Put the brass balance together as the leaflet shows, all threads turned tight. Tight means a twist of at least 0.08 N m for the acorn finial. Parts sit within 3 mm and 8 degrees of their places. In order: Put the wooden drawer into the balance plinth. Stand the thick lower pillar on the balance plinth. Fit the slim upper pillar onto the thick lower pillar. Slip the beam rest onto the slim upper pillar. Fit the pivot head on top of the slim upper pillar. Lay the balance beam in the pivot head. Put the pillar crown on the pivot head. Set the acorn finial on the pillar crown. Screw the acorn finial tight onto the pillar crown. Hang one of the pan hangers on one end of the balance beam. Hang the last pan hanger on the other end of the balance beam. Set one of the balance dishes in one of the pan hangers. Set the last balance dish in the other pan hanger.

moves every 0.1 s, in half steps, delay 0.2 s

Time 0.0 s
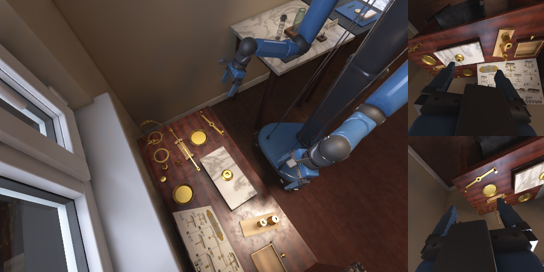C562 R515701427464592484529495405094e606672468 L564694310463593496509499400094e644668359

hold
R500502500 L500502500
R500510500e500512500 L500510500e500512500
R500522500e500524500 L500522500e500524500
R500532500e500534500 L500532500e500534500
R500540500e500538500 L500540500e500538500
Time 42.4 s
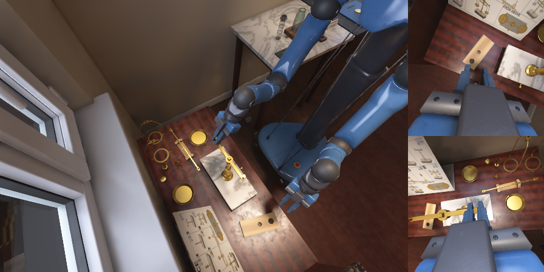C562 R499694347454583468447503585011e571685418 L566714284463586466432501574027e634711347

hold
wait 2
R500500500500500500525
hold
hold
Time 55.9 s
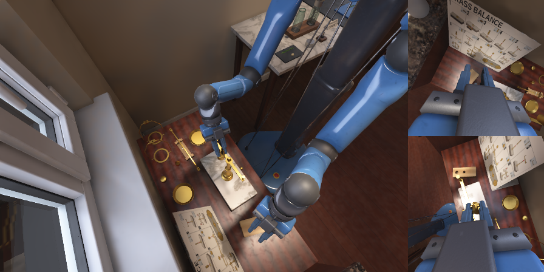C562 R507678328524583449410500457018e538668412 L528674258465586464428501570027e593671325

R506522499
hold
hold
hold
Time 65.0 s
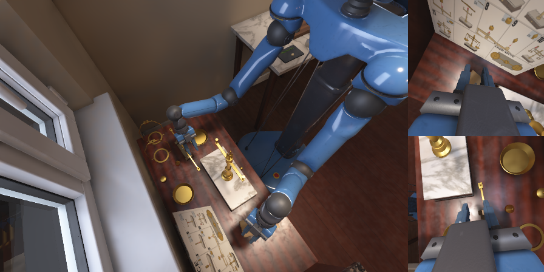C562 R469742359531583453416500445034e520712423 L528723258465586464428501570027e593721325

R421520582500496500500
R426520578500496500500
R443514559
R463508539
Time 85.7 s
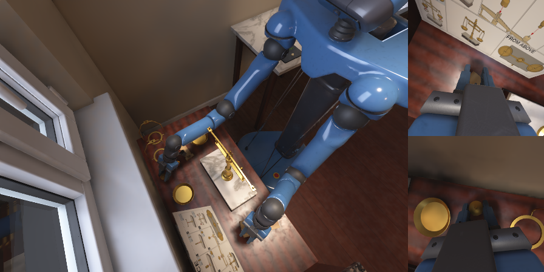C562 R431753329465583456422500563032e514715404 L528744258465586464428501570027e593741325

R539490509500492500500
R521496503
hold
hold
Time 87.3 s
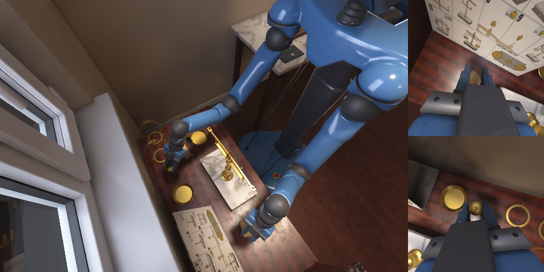C562 R443733332469583453416500554032e520710408 L528728258465586464428501570027e592727324

R500458500e498460501 L501458502e500460500
R500460500e500460500 L500460500e500460500
R500458500e500460500 L500460500e500460500
R501460502e500460500 L502462499e501460502
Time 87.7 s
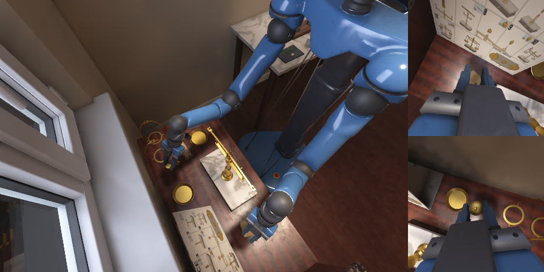C562 R443723332469583453416500554032e520701408 L528718258465586464428501570027e592718324

R501458502e500458500 L502458499e500460500
R500458500e500460500 L501460502e500460500
R502460499e500460500 L501460502e501462502
R502460499e500460500 L500460500e500460500
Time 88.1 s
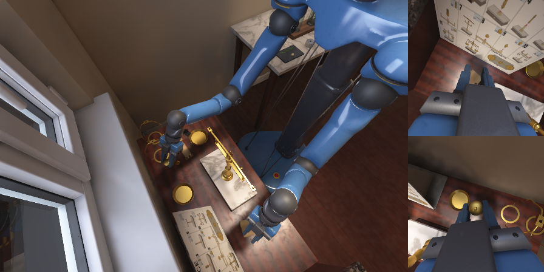C562 R443714332469583453416500554032e520692408 L528709258465586464428501570027e592709324

R501458502e500460500 L500460500e500460500
R501458502e498460501 L500458500e500460500
R500460500e500460500 L501460502e500460500
R500460500e500460500 L501460502e500460500
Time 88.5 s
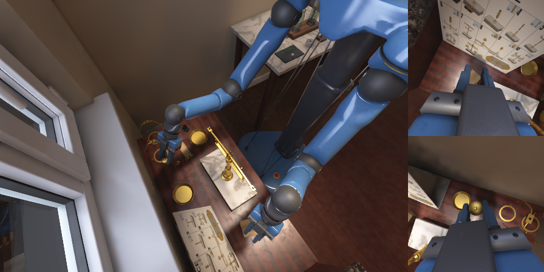C562 R443706332469583453416500554032e520683408 L528701258465586464428501570027e592700324

R500458500e500460500 L500460500e500460500
R501458502e500460500 L502458499e500460500
R503458501e500460500 L502458499e500460500
R502458499e500460500 L501458502e500460500
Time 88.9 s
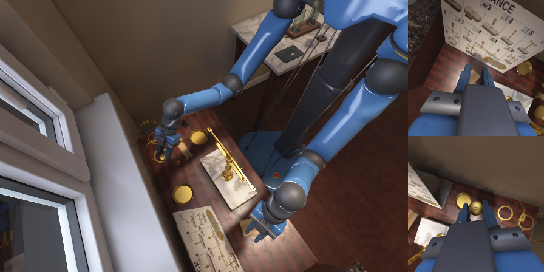C562 R443696332469583453416500554032e520674408 L528691258465586464428501570027e592691324

R500460500e500460500 L501460502e500460500
R500460500e498460501 L500462500e501460502
R501460502e500460500 L500460500e500460500
R501462502e500460500 L500462500e501460502
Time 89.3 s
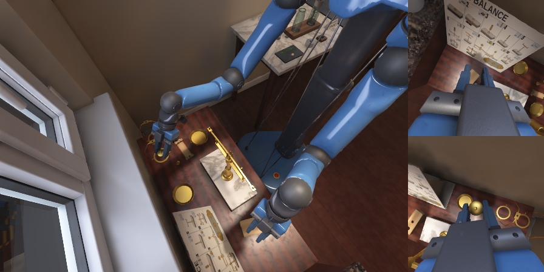C562 R443689332469583453416500554032e520665408 L528683258465586464428501570027e592682324

R501468502e501462502 L500468500e503462503
R500476500e501468502 L503476501e504470505
R502484499e500482500 L503484501e503482503
L500492500
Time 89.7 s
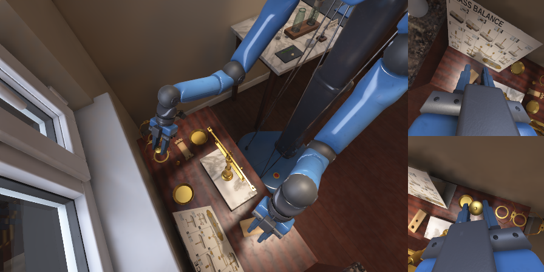C562 R443680332469583453416500554032e520657409 L528675258466587464428501570027e592674325

hold
hold
hold
hold
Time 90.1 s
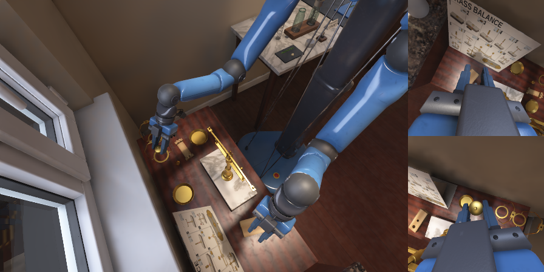C562 R443679332469583453416500554032e520654409 L528674258465587464428501570027e593671325

R521494502 L504498524498510505523
R547490501500502500500 L511500552497522512500
R578484497500504500500 L518502584495536522500
R601478496500504500500 L523500608490544531500
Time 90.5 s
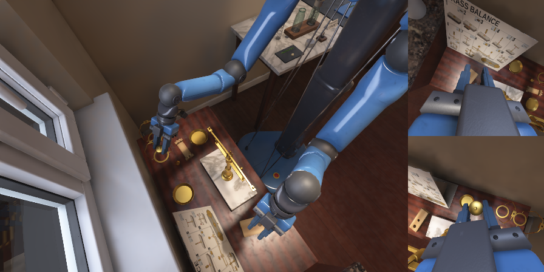C562 R446679332469583453416500554032e521655409 L528674262461585465432499573027e594672326

R615476496500504500500 L523502623487542534500
R619478496499504498500 L522508626488538536500
R618480494499504498500 L513518626486536537500
R618482493 L505530621482534539500
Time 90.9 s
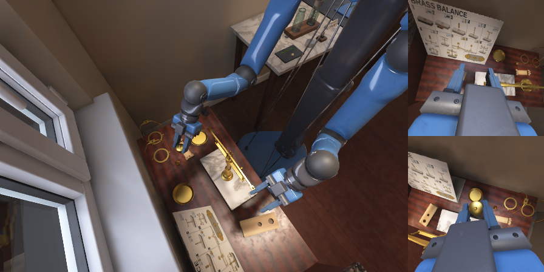C562 R465675331468583454418500557032e533664410 L532674282437573473455494589050e611682344

R617482491502502499500 L500542616483530541500
R617486491 L500550610486526542500
R615496492 L500556601488520541500
R603508490 L501554590492514536500
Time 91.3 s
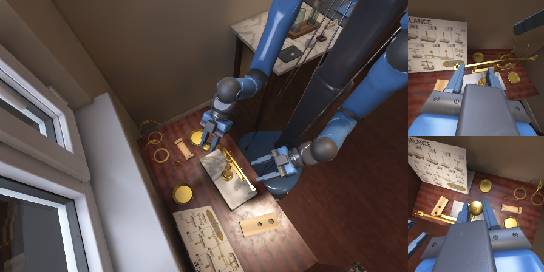C562 R494670330467583455419500559032e545670411 L534682312412545486483497599050e637682370

R563522493 L500542564496508526500
R523532498 L500528538498504514500
R502524499 L497514517498502505500
hold
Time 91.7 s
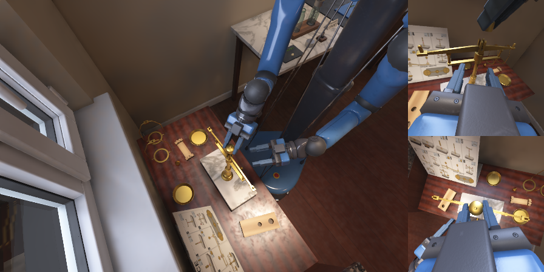C562 R512672328467583455419500559032e555673413 L534691328403524493492499600050e655675380

L498500501
hold
R503498501
hold
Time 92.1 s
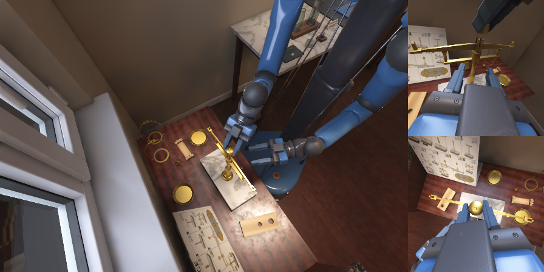C562 R512675328467583455419500559032e556674414 L534693330403522493493500600050e657675380

hold
R501498502
hold
hold
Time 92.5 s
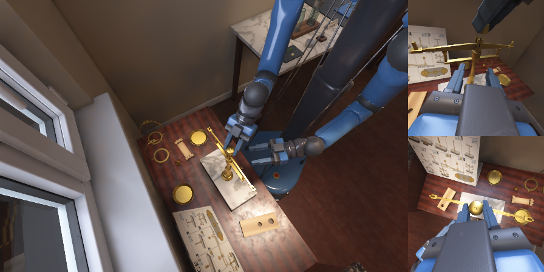C562 R513675328467583455419500559032e556674414 L534693330403522493493500600050e657675380

hold
R499500498500512500500
R498504496500526500500
R498510496500528500500
R499514498500524500500
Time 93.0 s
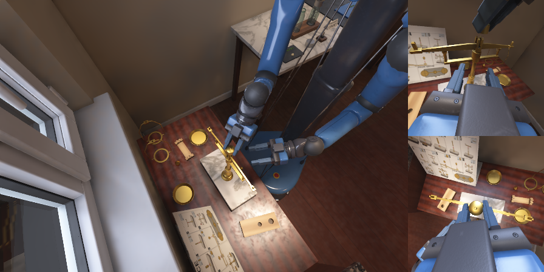C562 R512675328466583456421500562032e557674414 L534693330403522493493500600050e657675380

R500518500500514500500
R501518502
R501520502
R501520502
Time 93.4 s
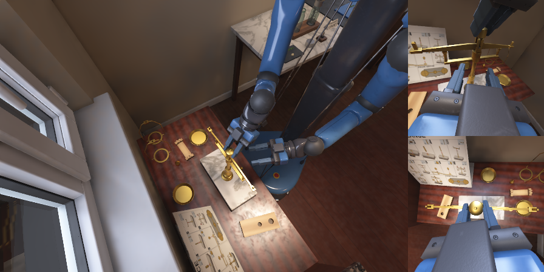C562 R512679328459583463433500575032e558674413 L534693330403522493493500600050e657675380

R501514502
hold
hold
R500502500499502498516
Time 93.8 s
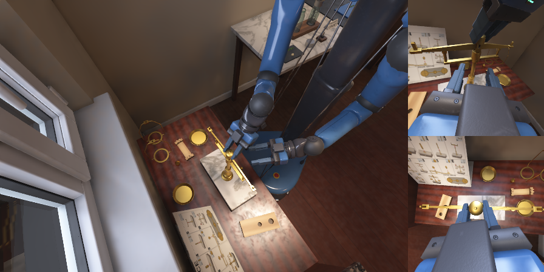C562 R512682328458583463433500574032e559675415 L534693330403522493493500600050e657675380

hold
R500502500500500500500
hold
hold
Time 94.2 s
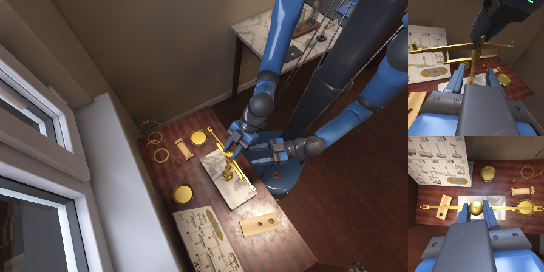C562 R512682328458583463434501575032e559675415 L534693330403522493493500600050e657675380

R500500500
R503490503
R510472508
R509458520
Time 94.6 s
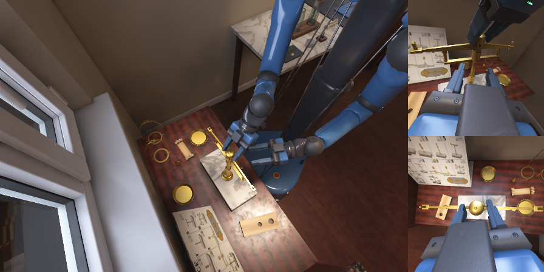C562 R512683328458583463434501575048e559675415 L534693330403522493493500600050e657675380

R498452534500498500500
R472466546502496499500
R440496552503496501500
R415524550503494501500
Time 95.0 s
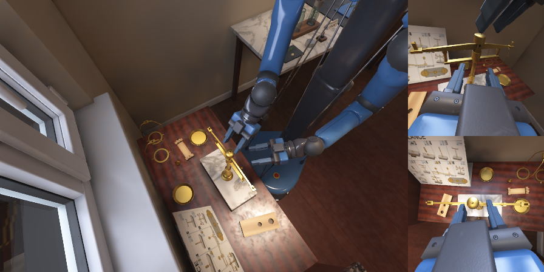C562 R513674333459583462433501574048e559675414 L534693330403522493493500600050e657675380

R403544542501494502500
R401558534501494502500
R403564529503494503500
R406566525502494504500
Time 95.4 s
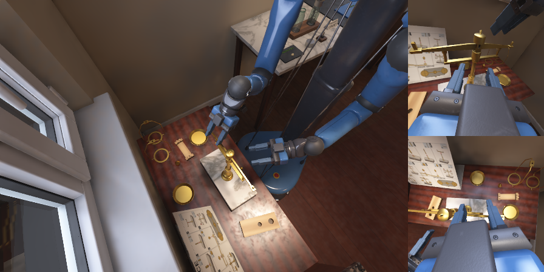C562 R494680344460583461430499571048e553676421 L534693330403522493493500600050e657675380

R405568523502494504500
R407568523502496504500
R411566521501496502500
R426554516501496502500
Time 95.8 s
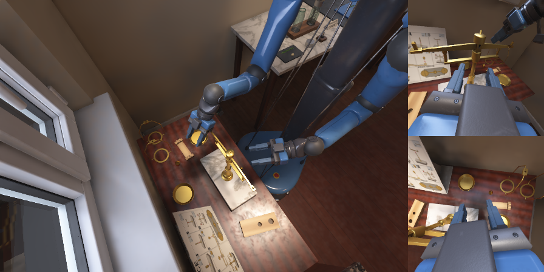C562 R473695349460583461426497568048e548677426 L534693330403522493493500600050e657675380

R448538511501496502500
R471522504501498502500
R490508502
R500500500
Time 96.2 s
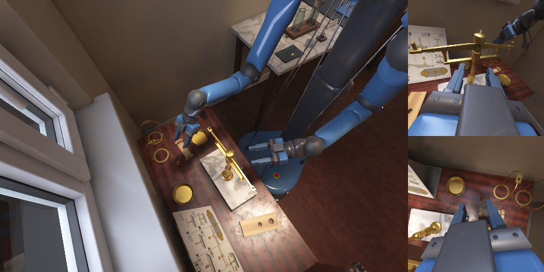C562 R458706353461583460424496565048e542675426 L534693330403522493493500600050e657675380

hold
hold
hold
hold
R499500498
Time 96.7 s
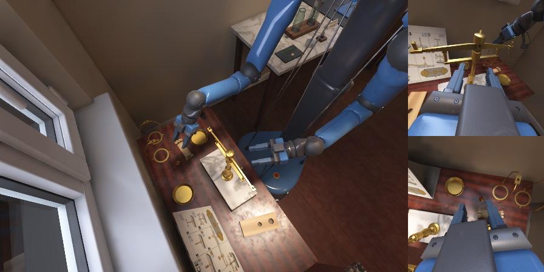C562 R458706353460583461425495566048e541674426 L534693330403522493493500600050e657675380

R499500498
hold
hold
R500504500 L500504500
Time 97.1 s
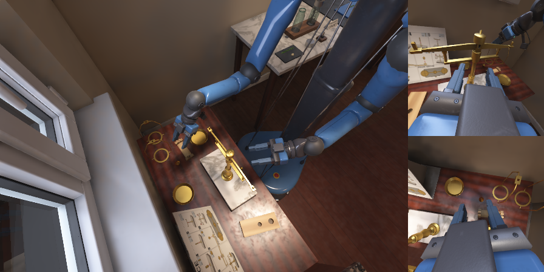C562 R457707352460583461425495566048e541674426 L534693330403522493493500600050e657675380

R500516500e500516500 L500516500e498516501
R500532500e500534500 L500532500e500534500
R500544500e500542500 L500544500e500542500
R500550500e501542502 L500550500e498540501
R500546500e500540500 L500544500e498540501
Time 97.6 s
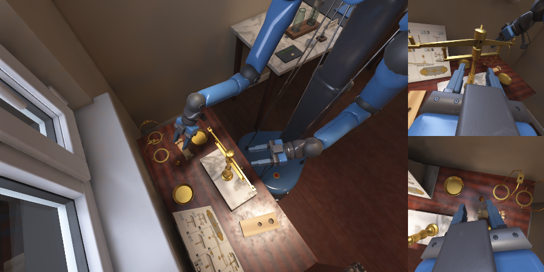C562 R457711353460583461425495566048e541678426 L534697330403522493493500600050e657678380

R500540500e500540500 L500538500e500540500
R500536500e499540498 L501538502e500540500
R500534500e499540498 L501536502e501540502
R500526500e497538499 L500526500e501540502
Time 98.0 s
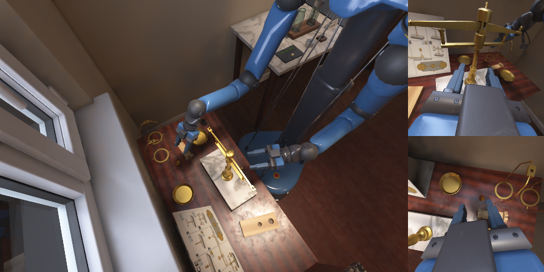C562 R457721352460583461425495566048e541687426 L534707330403522493493500600050e657687380

hold
hold
hold
hold
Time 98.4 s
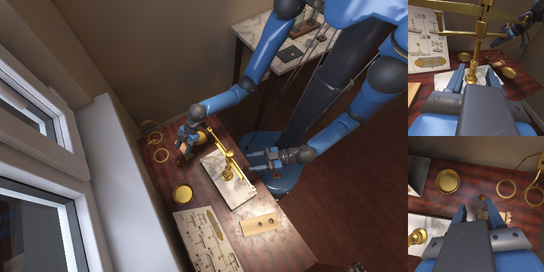C562 R457727352460583461425495566048e541694426 L534713330403522493493500600050e657695380

hold
R494524501499500498495
R485548500
R474574501497500497500
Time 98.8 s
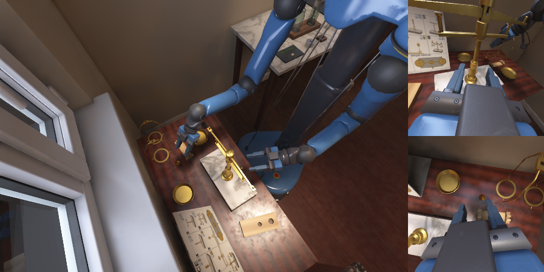C562 R457726352460583461425495566048e541694426 L534713330403522493493500600050e657694380

R470588503496502495500
R475576507497502497500
R484552507497500499500
R491526504
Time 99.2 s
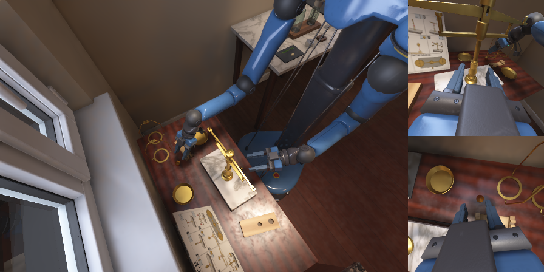C562 R452741353463583459425498566043e538693425 L534713330403522493493500600050e657694380

hold
hold
hold
hold
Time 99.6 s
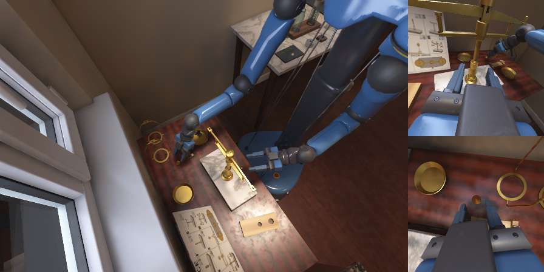C562 R450749353463583458425500566043e536692425 L534713330403522493493500600050e657694380

R496512495
R491524489499500498500
R489532485
R487534486
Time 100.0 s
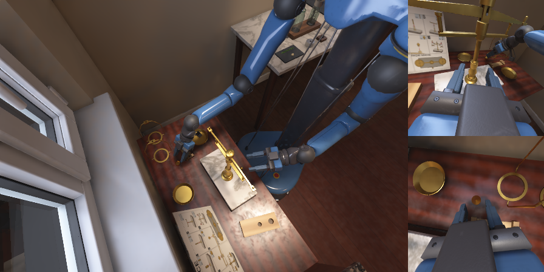C562 R450750353463583458425500566043e535691425 L534713330403522493493500600050e657694380

R490534487
R491528489
R492522493
R495516494
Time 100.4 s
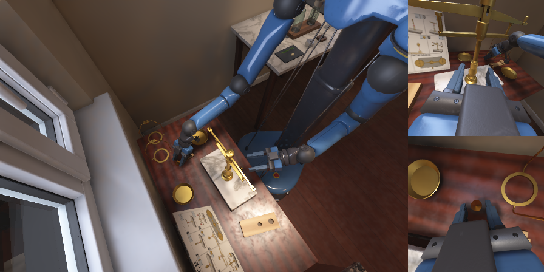C562 R447758350464583458425500566043e530688421 L534713330403522493493500600050e657694380

hold
hold
hold
R501500502498500501460
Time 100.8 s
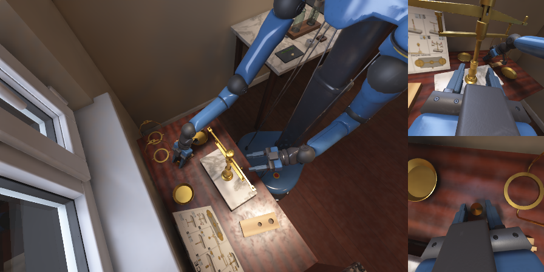C562 R446761348464583458425500566043e527685418 L534713330403522493493500600050e657694380

R500500500500500500460
R500500500500500500460
R500498500500500500460
hold
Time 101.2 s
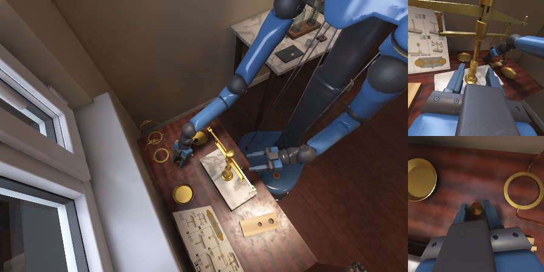C562 R446761348463583458425500566033e527685418 L534713330403522493493500600050e657694380

hold
R500492500
R500478500
R501456502500496500500
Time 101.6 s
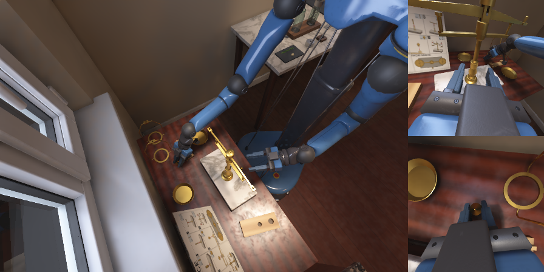C562 R446761349463583458425500566025e527685418 L534713330403522493493500600050e657694380

R504436509500490500500
R511420519500478500500
R519408531500462500500
R525402541498456501500
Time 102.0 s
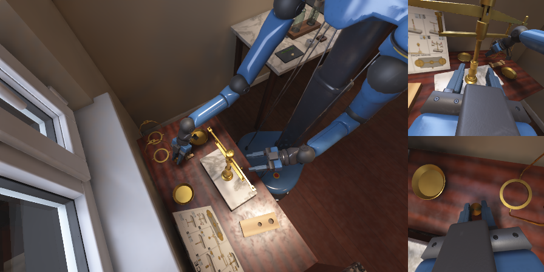C562 R446750350466583456421500562025e530688421 L534713330403522493493500600050e657694380

R532400542498458501500
R536406541500464500500
R535410539499470498500 L502500499
R530426532501476497500
